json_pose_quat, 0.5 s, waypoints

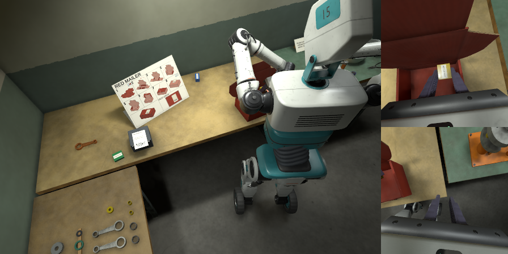R 355 -205 951, 14 0 -99, 0 -100 0, 30. L 401 62 905, 40 18 -90, 40 -92 -1, 40. Base. Camera -605 452 1895, 60 6 -80, 0 -100 -7
{"right": {"position": [0.355, -0.205, 0.951], "rotation": [0.001, 0.998, -0.001, 0.070], "gripper": 0.030}, "left": {"position": [0.401, 0.062, 0.905], "rotation": [0.049, -0.954, -0.200, -0.219], "gripper": 0.040}, "base": [0.000, 0.000, 0.000]}

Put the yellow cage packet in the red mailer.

{"right": {"position": [0.355, -0.204, 0.951]}, "left": {"position": [0.412, 0.066, 0.833], "rotation": [0.047, -0.954, -0.199, -0.220], "gripper": 0.035}}
